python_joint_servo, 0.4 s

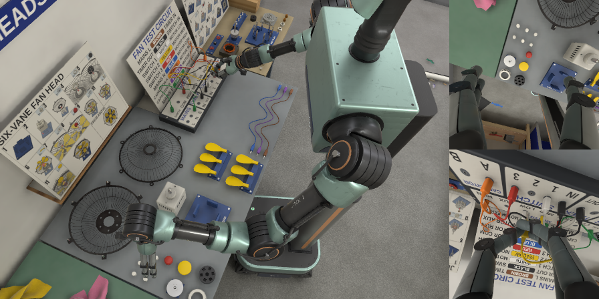R joints -29 40 89 -9 -20 -48, 404 -533 919, 70 -27 -66, 13 96 -26, 0, tips 0 -7 143, 12 -4 141, -12 13 147. L joints 25 17 88 16 -114 90, 529 340 1080, 0 0 -100, 0 -100 0, 126, tips 0 75 145, 12 -74 147, -12 -74 147. Torso joints 931. Base. Camera 356 581 2070, -1 -51 -86, -100 -5 5
right.servo_j([-0.508, 0.705, 1.549, -0.166, -0.345, -0.831])
right.gripper.move(0.000)
right.move_thumb(0.000, -0.007, 0.143)
right.move_index(0.012, -0.004, 0.141)
right.move_middle(-0.012, 0.013, 0.147)
left.servo_j([0.439, 0.291, 1.543, 0.288, -1.984, 1.562])
left.gripper.move(0.126)
left.move_thumb(0.000, 0.075, 0.145)
left.move_index(0.012, -0.074, 0.147)
left.move_middle(-0.012, -0.074, 0.147)
torso.move(0.931)
base.move(0.000, 0.000, 0.000)

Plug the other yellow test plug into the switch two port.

right.servo_j([-0.406, 0.599, 1.359, -0.203, -0.234, -0.910])
right.gripper.move(0.001)
right.move_thumb(0.000, 0.018, 0.128)
right.move_index(0.012, -0.015, 0.133)
right.move_middle(-0.012, -0.019, 0.129)
left.servo_j([0.437, 0.291, 1.546, 0.288, -1.985, 1.563])
